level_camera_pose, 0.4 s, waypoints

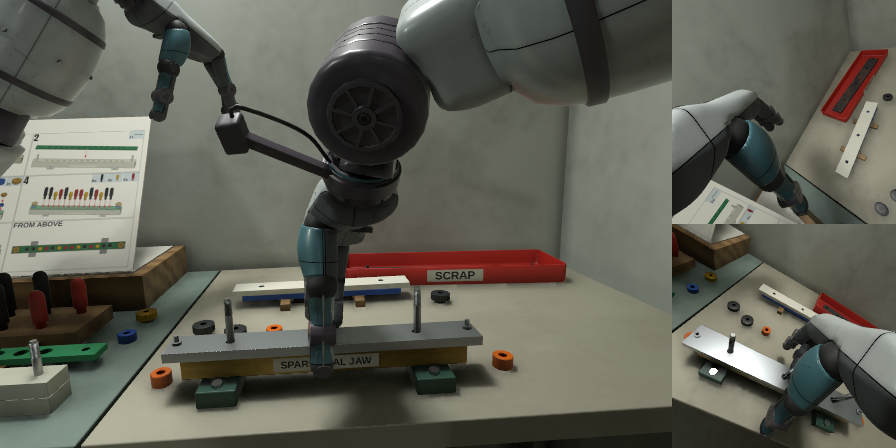R -21 181 396, -10 99 -7, -4 6 100, 98, tips 22 -12 152, 33 127 155, 8 86 145. L -217 -73 656, 0 100 0, -53 0 -85, 119, tips 21 14 152, 30 -130 154, 6 -130 154. Base. Camera 242, -1 17 98, 100 3 0
R495545349490599493496506600098t500500500i500500500m500500500 L446482414500600500447500415119t500500500i500500500m500500500 B500500500

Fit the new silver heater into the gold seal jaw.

R495549349488599490495510599119t500498500i501503500m502550509 L446483415500600500447500415119
